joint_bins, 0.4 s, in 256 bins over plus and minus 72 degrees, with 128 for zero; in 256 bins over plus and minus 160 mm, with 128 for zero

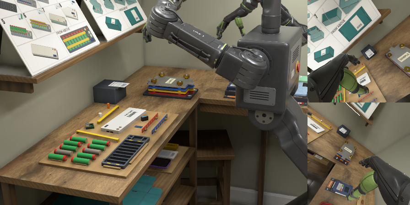R joints -39 76 91 136 98 -103 33, 267 -381 266, 0 0 -100, 100 0 0, 96, tips 15 -12 123, 21 106 124, 4 106 125, -13 107 122, -28 104 102. L joints 115 3 -83 83 77 -95 79, 482 -84 307, 0 0 -100, -100 0 0, 81, tips 15 2 125, 23 -92 126, 6 -96 125, -10 -40 66, -21 -39 60. Torso joints 346. Base. Camera -307 1585 721, 41 -84 -35, -90 -43 -3

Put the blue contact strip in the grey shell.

128 128 128 128 128 128 128 255 128 128 128 128 128 128 128 128 128 128 128 128 128 128 128 128 136 129 140 129 125 133 122 128 114 128 129 140 128 128 142 128 128 128 128 128 128 128 128 128 128 128
